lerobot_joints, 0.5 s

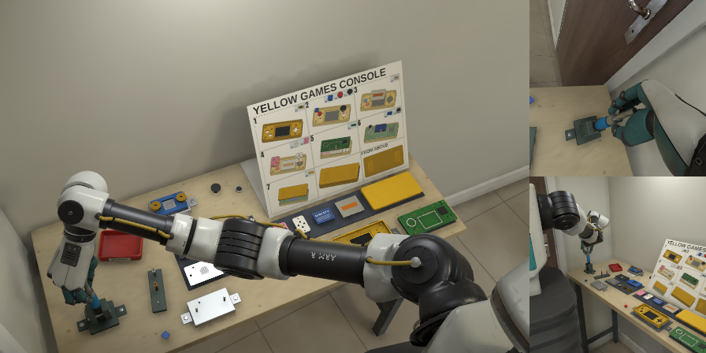R joints 53 32 49 56 -96 -74, 564 -430 941, 0 0 -100, 50 86 0, 9, tips 8 35 123, 26 60 126, 6 56 125, -10 43 56, -22 42 51. Torso joints 381. Base. Camera 361 111 1993, -16 -57 -80, -97 22 4
{"j1.pos": 53.2, "j2.pos": 32.2, "j3.pos": 49.1, "j4.pos": 56.5, "j5.pos": -96.3, "j6.pos": -74.0, "grip.pos": 9, "thumb_x.pos": 8.2, "thumb_y.pos": 34.6, "thumb_z.pos": 123.2, "index_x.pos": 25.9, "index_y.pos": 60.4, "index_z.pos": 126.3, "middle_x.pos": 5.8, "middle_y.pos": 56.4, "middle_z.pos": 124.8, "ring_x.pos": -10.2, "ring_y.pos": 42.9, "ring_z.pos": 56.2, "little_x.pos": -21.9, "little_y.pos": 41.9, "little_z.pos": 50.9, "t1.pos": 380.6, "forward.pos": 0.0, "left.pos": 0.0, "turn_left.pos": 0.0}

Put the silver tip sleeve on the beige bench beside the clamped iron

{"j1.pos": 53.3, "j2.pos": 32.0, "j3.pos": 48.9, "j4.pos": 56.1, "j5.pos": -96.3, "j6.pos": -73.9, "grip.pos": 28, "thumb_x.pos": 14.2, "thumb_y.pos": 25.7, "thumb_z.pos": 124.3, "index_x.pos": 23.8, "index_y.pos": 68.1, "index_z.pos": 125.1, "middle_x.pos": 5.8, "middle_y.pos": 67.8, "middle_z.pos": 125.8, "ring_x.pos": -10.1, "ring_y.pos": 40.4, "ring_z.pos": 63.7, "little_x.pos": -21.5, "little_y.pos": 39.6, "little_z.pos": 58.0, "t1.pos": 380.6, "forward.pos": 0.0, "left.pos": 0.0, "turn_left.pos": 0.0}
